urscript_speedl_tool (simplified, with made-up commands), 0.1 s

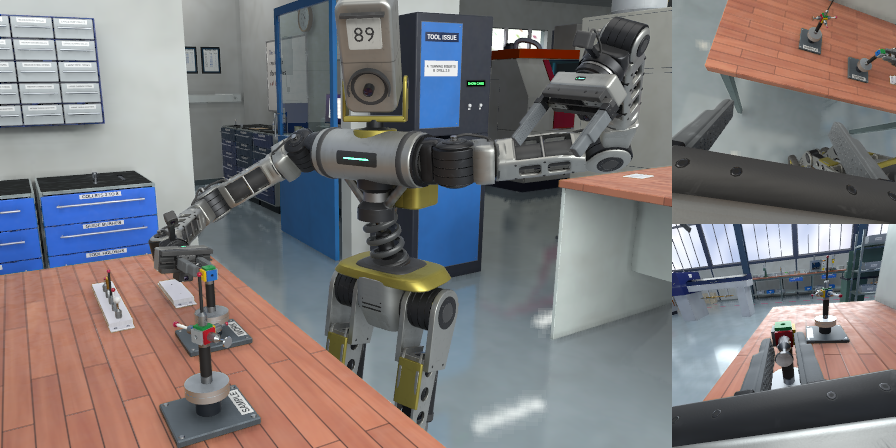R -270 350 1091, 59 0 -81, -80 -13 -59, 24. L 330 86 905, -62 74 -27, -46 -6 89, 110. Base. Camera 486, 0 23 97, 100 1 0

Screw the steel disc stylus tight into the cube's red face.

right: speedl(in_tool([0.000, 0.000, 0.000, 0.01, -0.01, -0.25]), a=5)
right: rq_move(229)
left: speedl(in_tool([0.000, 0.000, 0.000, 0.00, 0.00, 0.00]), a=5)
left: rq_move(0)
set_base([0.000, 0.000, 0.00])
